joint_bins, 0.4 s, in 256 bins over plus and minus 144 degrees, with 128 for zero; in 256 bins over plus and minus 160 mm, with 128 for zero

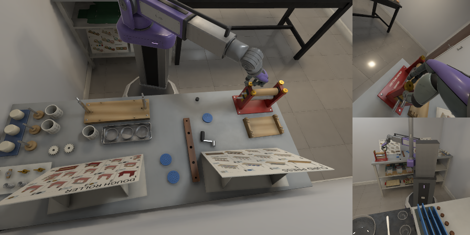R joints -58 94 180 30 -72 -58, 340 661 1038, 1 0 -100, -38 93 0, 29, tips 15 26 122, 23 69 123, 6 69 123, -9 31 78, -18 33 70. Torso joints 696. Base. Camera 933 317 1705, -44 -1 -90, -16 98 7

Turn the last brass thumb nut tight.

128 128 132 129 127 126 50 128 133 128 128 122 128 128 124 128 128 128 128 128 128 129 128 128 128 128
